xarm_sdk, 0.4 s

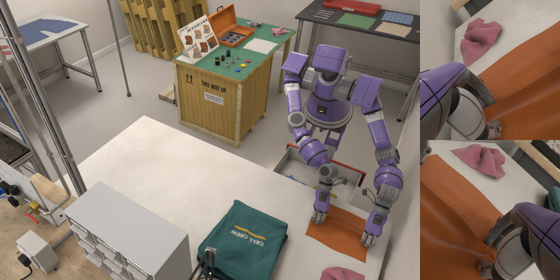R 592 219 814, 1 0 -100, 97 23 1, 28, tips 16 30 122, 21 71 124, 4 75 124, -12 72 122. L 590 419 814, 1 0 -100, -100 -7 -1, 27, tips 16 -30 123, 21 -71 124, 4 -73 124, -13 -71 122. Base. Camera 1580 289 2067, -62 -42 -67, -55 83 -2
right.set_servo_cartesian([591.5, 219.1, 813.6, 179.4, 0.2, 103.2])
right.set_gripper_position(247)
right.move_thumb(16.0, 30.3, 122.2)
right.move_index(21.3, 71.2, 124.3)
right.move_middle(3.7, 75.1, 124.2)
right.move_ring(-12.0, 72.3, 122.0)
left.set_servo_cartesian([589.8, 418.7, 813.8, -179.5, -0.1, -86.2])
left.set_gripper_position(242)
left.move_thumb(15.8, -29.6, 122.5)
left.move_index(20.8, -70.7, 124.3)
left.move_middle(3.8, -73.0, 124.1)
left.move_ring(-12.9, -71.3, 121.6)
base.move(0.0, 0.0, 0.0)

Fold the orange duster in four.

right.set_servo_cartesian([591.7, 217.2, 809.8, 180.0, 0.1, 102.7])
right.set_gripper_position(325)
right.move_thumb(14.9, 20.8, 124.4)
right.move_index(21.3, 73.7, 125.3)
right.move_middle(3.7, 74.7, 125.0)
right.move_ring(-12.0, 73.8, 122.0)
left.set_servo_cartesian([588.5, 418.7, 809.4, -180.1, -0.1, -86.2])
left.set_gripper_position(320)
left.move_thumb(15.6, -20.8, 124.1)
left.move_index(20.8, -73.6, 125.2)
left.move_middle(3.8, -74.2, 125.0)
left.move_ring(-12.9, -73.6, 121.6)
